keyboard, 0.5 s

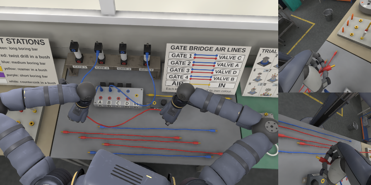R 153 1028 329, 5 94 34, -52 31 -80, 0, tips 18 38 105, 18 61 107, 6 45 62, -10 43 56, -22 42 51. L -278 978 333, -6 93 36, 52 -28 81, 2, tips 19 -34 106, 20 -57 107, 7 -45 62, -10 -43 55, -22 -42 51. Base. Camera 1191, 0 92 40, 100 0 0

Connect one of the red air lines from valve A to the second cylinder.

R> a109 f21 w6 i11 e12 j11 L> a1 r66 w66 i7 e16 l7 x2 thumb -2 2 1 index -1 -1 1 middle 0 0 1
